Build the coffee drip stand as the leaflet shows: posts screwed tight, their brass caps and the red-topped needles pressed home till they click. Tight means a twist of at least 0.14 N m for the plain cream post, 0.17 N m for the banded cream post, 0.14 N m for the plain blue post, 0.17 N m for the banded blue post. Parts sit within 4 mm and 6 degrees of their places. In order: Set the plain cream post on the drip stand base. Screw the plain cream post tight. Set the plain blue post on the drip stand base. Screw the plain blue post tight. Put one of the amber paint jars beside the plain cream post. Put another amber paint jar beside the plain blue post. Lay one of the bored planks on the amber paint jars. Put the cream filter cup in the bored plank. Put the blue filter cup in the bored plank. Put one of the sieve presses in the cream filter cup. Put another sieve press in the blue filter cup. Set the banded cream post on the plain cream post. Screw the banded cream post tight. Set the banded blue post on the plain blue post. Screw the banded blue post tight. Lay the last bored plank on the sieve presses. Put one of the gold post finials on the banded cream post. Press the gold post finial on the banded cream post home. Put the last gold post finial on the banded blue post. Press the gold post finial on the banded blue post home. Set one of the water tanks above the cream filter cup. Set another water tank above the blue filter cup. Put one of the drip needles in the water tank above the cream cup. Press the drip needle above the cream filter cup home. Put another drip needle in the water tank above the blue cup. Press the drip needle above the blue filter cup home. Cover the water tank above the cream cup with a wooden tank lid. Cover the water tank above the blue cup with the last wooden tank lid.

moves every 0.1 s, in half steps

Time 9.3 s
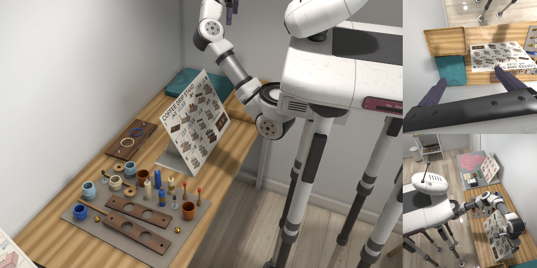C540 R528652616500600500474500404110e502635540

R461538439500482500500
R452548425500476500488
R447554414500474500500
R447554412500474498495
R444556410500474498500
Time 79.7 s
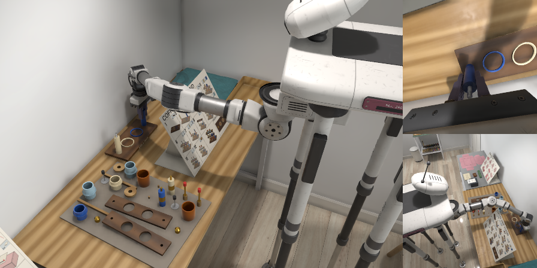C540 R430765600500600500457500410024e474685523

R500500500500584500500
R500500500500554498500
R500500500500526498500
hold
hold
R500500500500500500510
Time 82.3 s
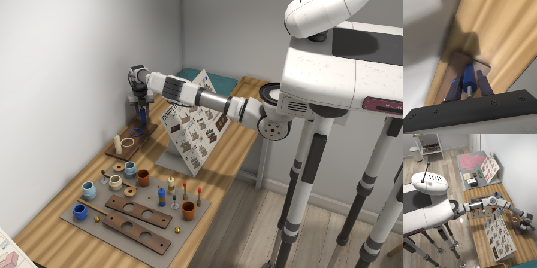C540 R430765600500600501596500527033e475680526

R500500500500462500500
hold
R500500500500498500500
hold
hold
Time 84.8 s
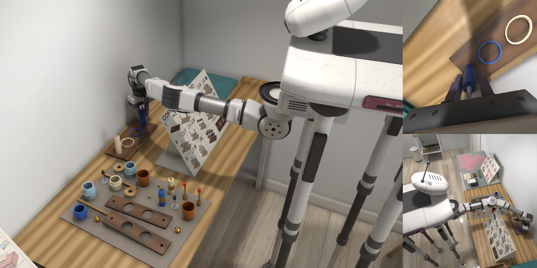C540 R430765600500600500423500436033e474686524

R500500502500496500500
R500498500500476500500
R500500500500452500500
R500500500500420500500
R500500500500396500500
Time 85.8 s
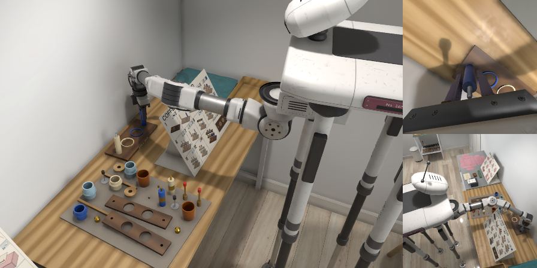C540 R430765600500600500553500415033e474683524

R500500500500382500500
R500498500500382500500
R500500498500382500500
R500500500500380500500e504484507
R500500500500384500500
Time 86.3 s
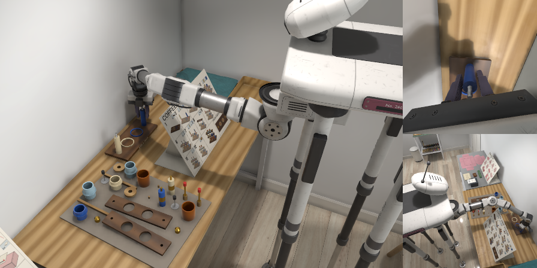C540 R430765600500600500600500492033e475680526

R500500502500404500500
R500500500500430500500
R500500500500462500500
R500500500500486500500
R500500500
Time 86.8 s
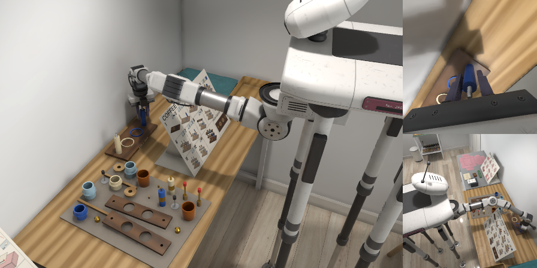C540 R430765600500600501590500543033e476679527

hold
hold
R500500500500500500467
hold
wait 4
R500502500500512500500
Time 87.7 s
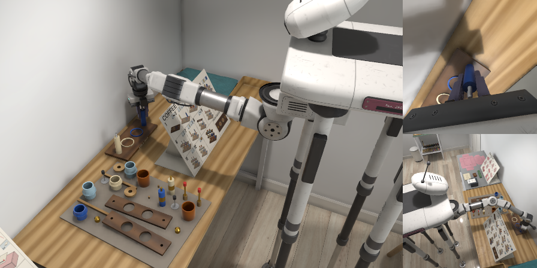C540 R430765600500600501590500543024e476679527

R500504500500534500500
R500506500500564500500
R500506500500594500500
R500506500500612500500
R500506500500618500500
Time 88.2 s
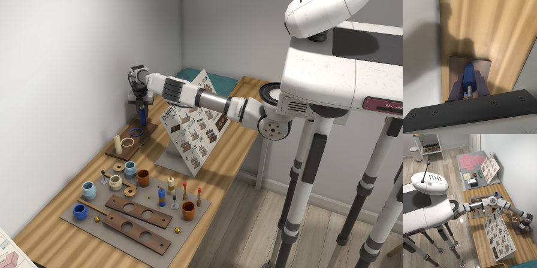C540 R430765600500600500600500495024e475681526

R500506500500620500500
R500506500502620500500
R500506500502620500500
R500506500500620500500
R500506500500620500500e500506498
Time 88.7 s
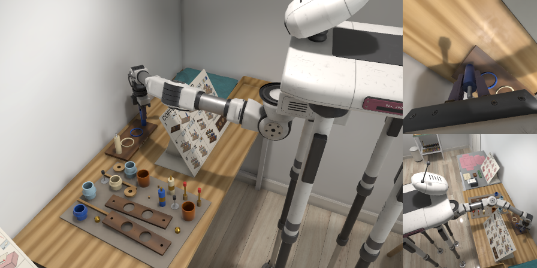C540 R430765600500600500538500408024e474684524

R500504500500622500500
R502504501500624498500
R502504500500622498500
R500504500500610500500
R500504500502586500500
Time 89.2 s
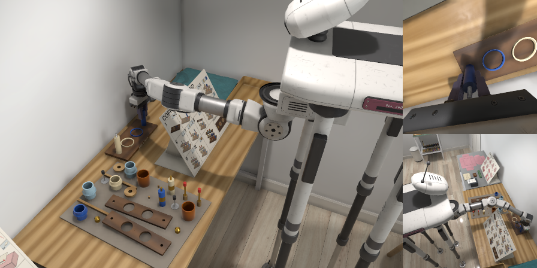C540 R430766600500600500449500414025e474686524

R502504500502558500500
R500502500500530500500
hold
hold
R500502500500502500514
hold
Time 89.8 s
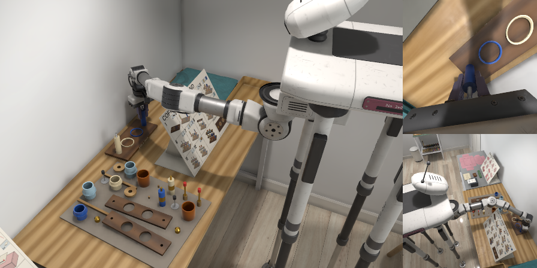C540 R430766600500600500424500435024e474686524

hold
hold
hold
hold
R500496502
R500478500
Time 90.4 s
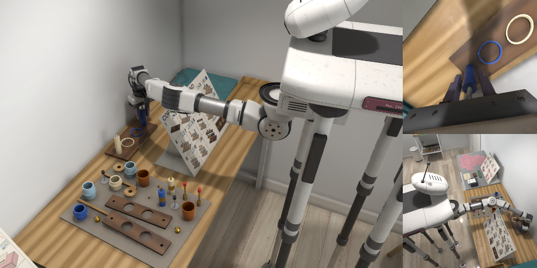C540 R430766600500600500423500436038e474686524

R500454500
R499422496
R496404491500498500500
R488408464500492500500
R479430437500486500503e488446441
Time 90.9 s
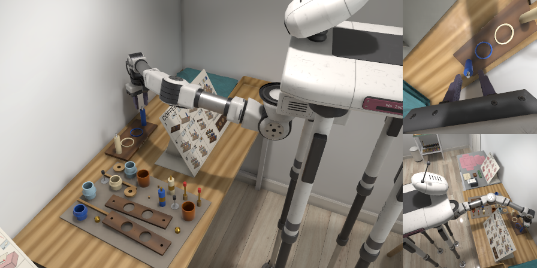C540 R429748597500600500424500435038e473676519

R469462411500482498500
R466486397500480498507
R466506389500478498500
R468514386500478500504
R474518387500478500500
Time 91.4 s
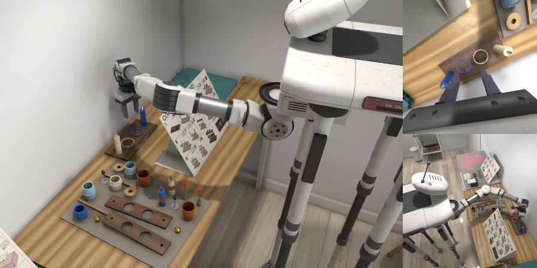C540 R421744572500600500437500422049e470670497

R480520388500478500504
R490522385500476500500
R498524385500476500503e512488409
R509524387500476498500e519484412
R520526389500476498504
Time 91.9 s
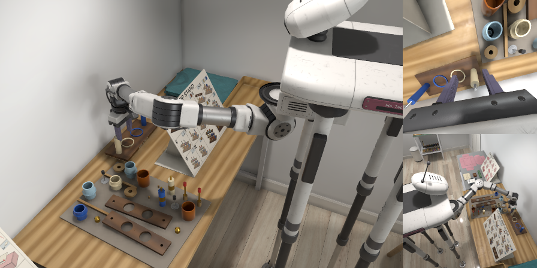C540 R419749546500600501452500412056e473667473

R533532394500478500500
R545534399500478500506
R558534406500480500500
R568534412500480498500
R568534423500482498500
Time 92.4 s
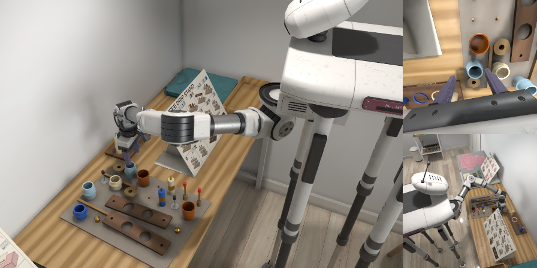C540 R431758518500600501472501404066e482663451

R560530433498484499500
R542522451498490500500
R526512471500494500500
R511506487
hold
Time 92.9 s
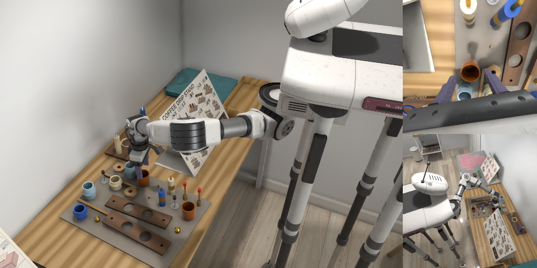C540 R441763507500600500480500402066e488662442

hold
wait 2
R498512500
R498526500
R498540500e488518509
R498542500
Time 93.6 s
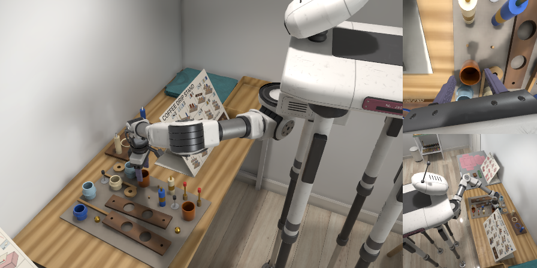C540 R441766507500600500480500402066e487664443

R500534500
R500520500
R500510500
hold
hold
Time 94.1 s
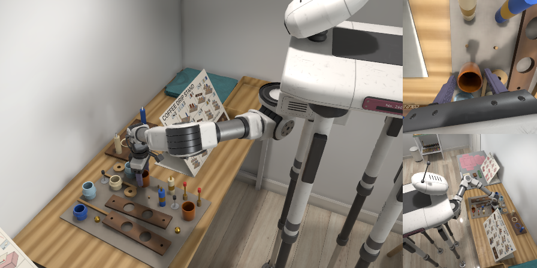C540 R441773507500600500480500402066e485667443

R500498500500500500480
hold
hold
hold
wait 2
R500480500500500500495
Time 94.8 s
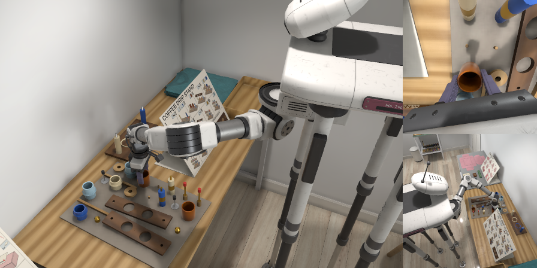C540 R441772507500600500480500402049e485667443

R498458500
R497428503500498500500
R494408508500494500500e519464492
R483396514500486500500e513474495
R473402527500480500500e502492501
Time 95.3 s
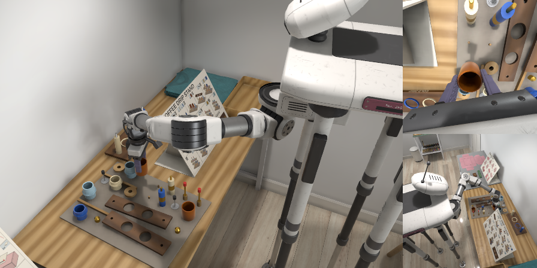C540 R440757508500600500483500401049e489659442

R457422545500468500500e481508523
R446446562500456498500
R442466577500446498500
R446478586500442500500
R454484593499440502500
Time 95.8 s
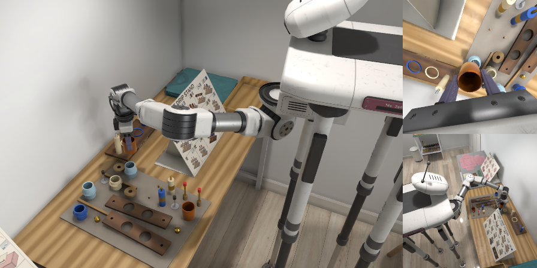C540 R427741524501600500523500403049e481660455

R461488597500440502500
R468492600500440502500
R472498601500440500500
R474506602500442500500
R478518601500442502500
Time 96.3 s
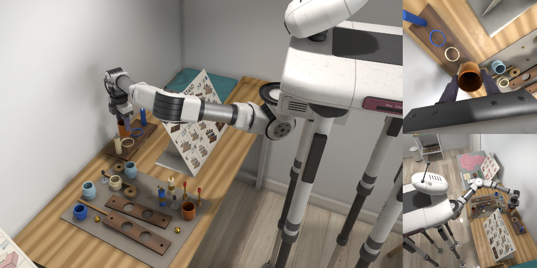C540 R418739550501600500569500428049e472663479

R481544588500448502500
R486568573500458502500
R490582545500474500500
R495580524500486502500
R498560509500494502500
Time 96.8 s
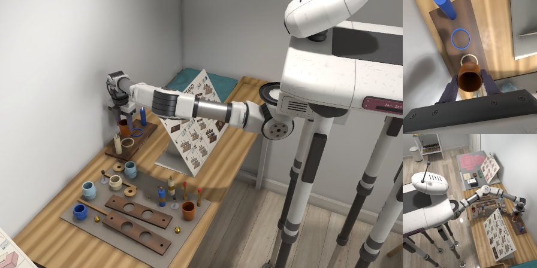C540 R415755565500600500588500453049e469674496

R501536504
R498514500
R500506498
hold
hold
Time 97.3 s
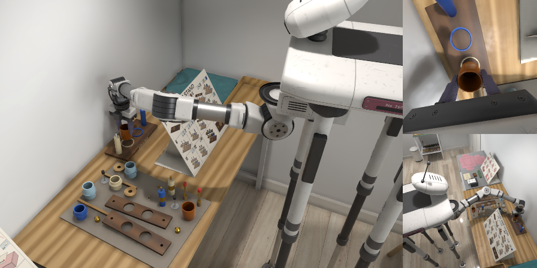C540 R415760566500600501589501454049e469677497

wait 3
R500516500
R502532500
R502540500
R500534500
R500526500
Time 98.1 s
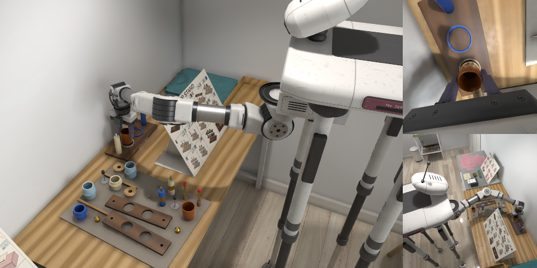C540 R415767566500600501589501454049e469681498

R500518500
R500510500
hold
hold
R500502500500500500513
hold
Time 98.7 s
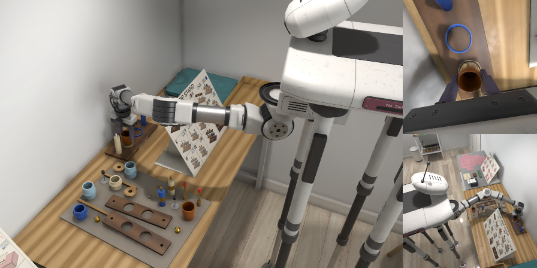C540 R415769566499600501589501454049e469682498

hold
hold
hold
hold
R500486500
R500466500
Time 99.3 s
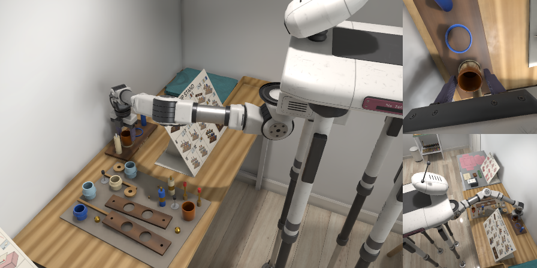C540 R415768566499600501589501454062e469682498

R501438498
R502412491
R503394479e508432472
R506390464e511426460
R507406441
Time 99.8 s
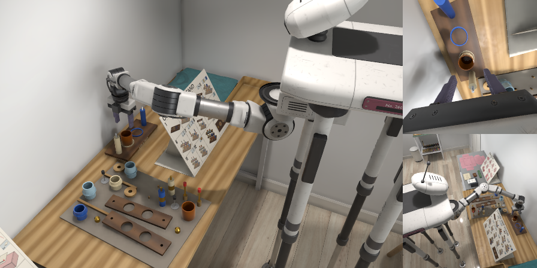C540 R416744561499600501589501454062e470668492

R512426419
R516454402500498498500
R520478391
R525498387e529486395
R534506388e532500390
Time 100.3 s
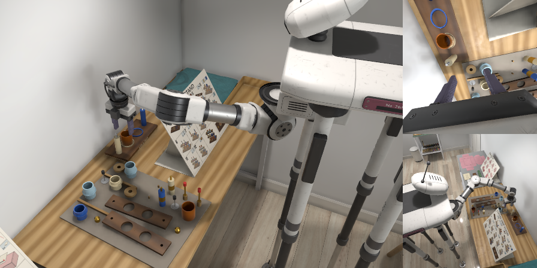C540 R420736538499600500589501454062e476657469

R543510392e539502393
R550512396500498498500e545512393
R557512401500498498504e552510398
R564514405
R569516408
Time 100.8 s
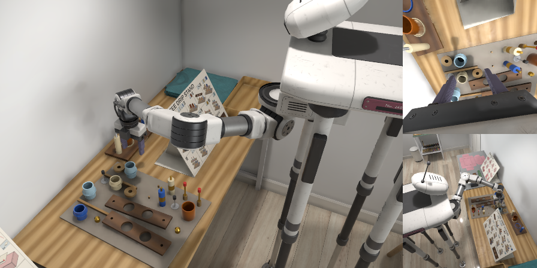C540 R433739511500600501589501455066e489659442

R574518413e568514411
R579518416500498500500e574522411
R582520420
R585520423
R588520426
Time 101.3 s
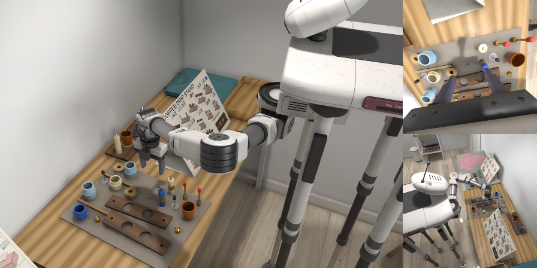C540 R456745489499600501590501456066e508660422

R591522430500498498500
R593524431
R592526436
R592532438
R582544444
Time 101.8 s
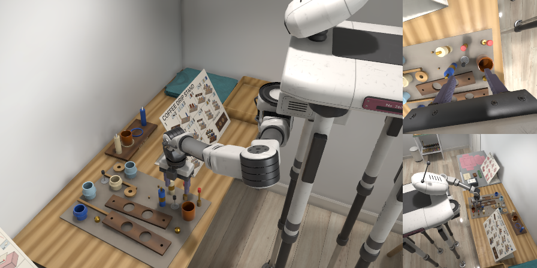C540 R479752472500600500590500457066e533659410

R567556454
R545556471
R524544486
R507526494
R501510498
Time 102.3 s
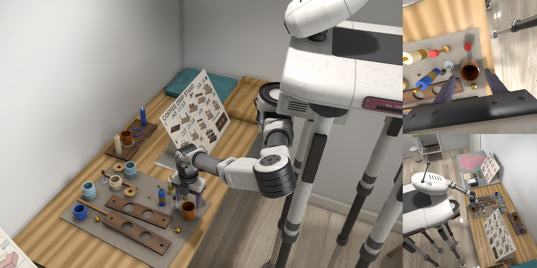C540 R487762466500600500590500457066e542664406

hold
hold
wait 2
R498514499500498500500
R496528499
R496542499
